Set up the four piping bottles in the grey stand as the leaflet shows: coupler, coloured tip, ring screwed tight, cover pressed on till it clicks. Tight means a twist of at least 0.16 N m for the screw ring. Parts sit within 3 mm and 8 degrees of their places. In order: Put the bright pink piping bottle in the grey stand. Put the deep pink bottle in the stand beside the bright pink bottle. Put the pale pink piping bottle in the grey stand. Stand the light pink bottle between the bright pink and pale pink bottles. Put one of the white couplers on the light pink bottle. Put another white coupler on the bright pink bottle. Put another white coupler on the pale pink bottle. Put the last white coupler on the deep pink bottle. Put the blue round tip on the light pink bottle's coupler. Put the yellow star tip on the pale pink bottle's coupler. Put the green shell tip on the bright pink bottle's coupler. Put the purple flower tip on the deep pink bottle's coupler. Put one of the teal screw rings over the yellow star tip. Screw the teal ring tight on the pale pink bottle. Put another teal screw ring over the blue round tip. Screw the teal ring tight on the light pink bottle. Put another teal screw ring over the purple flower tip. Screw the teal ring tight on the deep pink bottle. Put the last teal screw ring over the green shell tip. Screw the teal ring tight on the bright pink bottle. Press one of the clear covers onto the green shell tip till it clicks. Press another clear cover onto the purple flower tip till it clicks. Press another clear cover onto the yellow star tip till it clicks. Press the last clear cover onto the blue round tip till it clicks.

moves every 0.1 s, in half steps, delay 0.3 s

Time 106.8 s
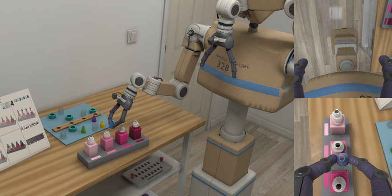C526 R476707593455584470444499583017t500482646i500516646e555681644 L580619559500600500429500571126t500575646i500426647e638549546

R503496500
R501498499
R491500492
R482502484
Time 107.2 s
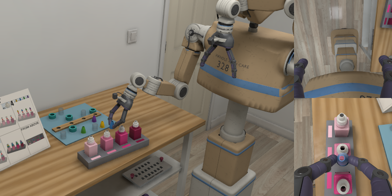C526 R476707591455584469442499582017t500482646i500516646e554681643 L580619559500600500429500571126t500575646i500426647e638549546

R478502480500500500500
R481500482
R490500491
R499502499
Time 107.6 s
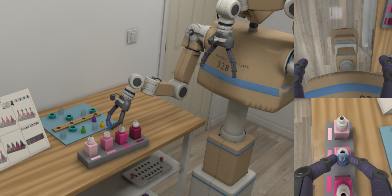C526 R473707588455584469442500582017t500482646i500516646e554680640 L580619559500600500429500571126t500575646i500426647e638549546

R503506500
R503510500
R504512498
R504512501t500510496i500490497
